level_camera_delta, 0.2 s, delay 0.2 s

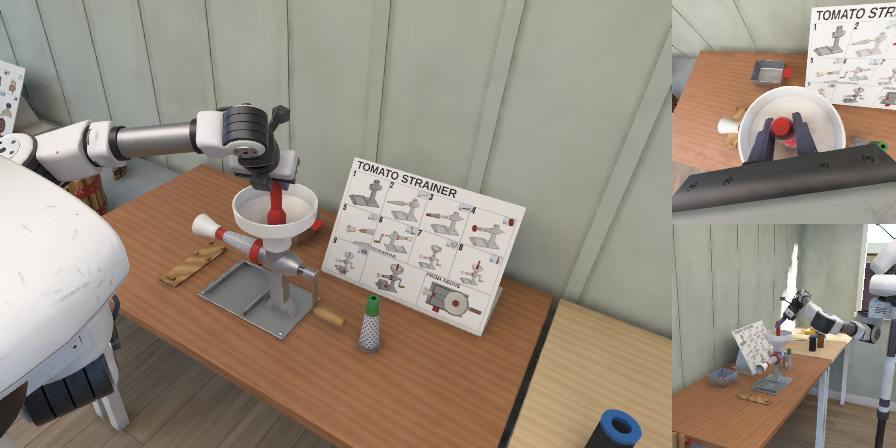R -99 478 830, 12 76 64, 98 1 -19, 25. Base. Camera 814, 2 57 82, 100 -4 0

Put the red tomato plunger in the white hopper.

R501509501500500500475 B500500500
